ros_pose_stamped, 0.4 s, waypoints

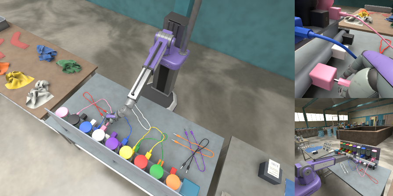R 891 -20 53, 54 1 -84, 4 -100 1, 0, tips 10 40 122, 16 64 123, 7 34 77, -8 30 69, -17 30 61. Base. Camera 1230 507 1309, -50 -26 -83, -54 84 6
pose: {position: {x: 0.8907, y: -0.0204, z: 0.0530}, orientation: {x: -0.959, y: -0.022, z: -0.282, w: 0.001}}
gripper: {position: 0.0000}
thumb: {thumb_x: 0.0099, thumb_y: 0.0402, thumb_z: 0.1215}
index: {index_x: 0.0160, index_y: 0.0640, index_z: 0.1225}
middle: {middle_x: 0.0066, middle_y: 0.0343, middle_z: 0.0770}
ring: {ring_x: -0.0078, ring_y: 0.0297, ring_z: 0.0688}
little: {little_x: -0.0171, little_y: 0.0305, little_z: 0.0614}
base: {forward: 0.0000, left: 0.0000, turn_left: 0.000}

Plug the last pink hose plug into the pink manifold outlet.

pose: {position: {x: 0.8962, y: -0.0181, z: 0.0527}, orientation: {x: -0.959, y: -0.025, z: -0.283, w: 0.002}}
thumb: {thumb_x: 0.0179, thumb_y: 0.0657, thumb_z: 0.1094}
index: {index_x: 0.0206, index_y: 0.0361, index_z: 0.1129}
middle: {middle_x: 0.0066, middle_y: 0.0333, middle_z: 0.0742}
ring: {ring_x: -0.0078, ring_y: 0.0296, ring_z: 0.0653}
little: {little_x: -0.0161, little_y: 0.0306, little_z: 0.0613}
base: {forward: 0.0000, left: 0.0002, turn_left: 0.000}
